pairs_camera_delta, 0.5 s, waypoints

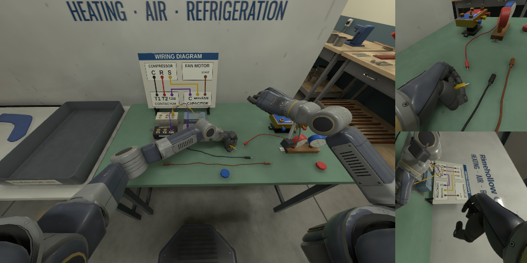R 244 -110 541, 5 -18 98, -87 -50 -5, 15, tips 17 26 106, 17 68 108, 6 44 75, -10 40 66, -21 39 59. L 187 89 690, 36 80 48, -61 59 -53, 3, tips 18 -33 107, 18 -57 108, 6 -44 74, -10 -40 66, -21 -39 60. Base. Camera 570, 0 -67 -74

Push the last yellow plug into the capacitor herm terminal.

R: position x=+0 y=+0 z=+0 grip=+1 thumb thumb_x=+0 thumb_y=-1 thumb_z=+0 index index_x=+0 index_y=+0 index_z=+0 middle middle_x=+0 middle_y=+0 middle_z=+0 ring ring_x=+0 ring_y=+0 ring_z=+0 little little_x=+0 little_y=+0 little_z=+0 | L: position x=+0 y=-1 z=-1 rotation rx=+0.4 ry=-0.5 rz=+0.4 grip=-2 thumb thumb_x=+1 thumb_y=-8 thumb_z=-3 index index_x=+2 index_y=+8 index_z=-5 middle middle_x=+0 middle_y=+0 middle_z=-3 ring ring_x=+0 ring_y=+0 ring_z=-4 little little_x=+1 little_y=+0 little_z=-3 | base forward=+0 left=+0 turn_left=+0.0
